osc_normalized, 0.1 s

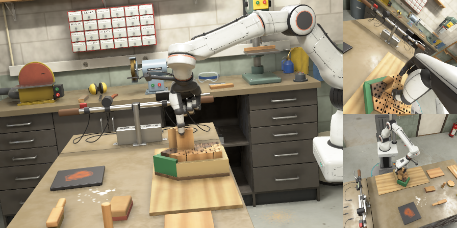R 661 141 169, 1 0 -100, 14 -99 0, 32, tips 22 31 176, 22 104 178, 10 64 89, -14 61 80, -31 59 72. Base. Camera 432 1725 584, 16 -96 -22, -99 -14 -9

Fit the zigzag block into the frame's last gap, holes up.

[-0.001, -0.001, -0.015, 0.000, 0.000, 0.000, 0.75, 0.000, 0.000, 0.000, 0.000, 0.000, 0.000, 0.000, 0.000, 0.000, 0.000, 0.000, 0.000, 0.000, 0.000, 0.000, 0.000, 0.000, 0.000]
